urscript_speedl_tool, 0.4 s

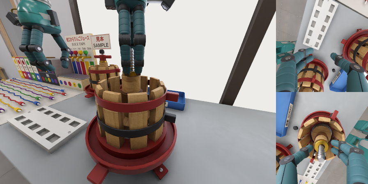R -13 24 217, 0 100 -1, 8 -1 -100, 47, tips 0 -33 146, 12 32 146, -12 32 147. L -255 32 297, 1 100 -1, 6 1 100, 45, tips 0 31 145, 12 -30 147, -12 -31 147. Base. Head 30 23. Camera 249, 0 38 92, 100 0 0

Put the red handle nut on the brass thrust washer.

speedl(in_tool([0.130, 0.002, -0.101, 0.00, 0.02, 0.15]), a=5) # right
rq_move(158) # right
set_thumb([0.000, 0.000, 0.000]) # right
set_index([0.000, 0.000, 0.000]) # right
set_middle([0.000, 0.000, 0.000]) # right
speedl(in_tool([0.000, 0.000, 0.000, 0.00, 0.00, 0.00]), a=5) # left
rq_move(164) # left
set_thumb([0.000, 0.000, 0.000]) # left
set_index([0.000, 0.000, 0.000]) # left
set_middle([0.000, 0.000, 0.000]) # left
set_base([0.000, 0.000, 0.000])
set_head([0.00, 0.00])
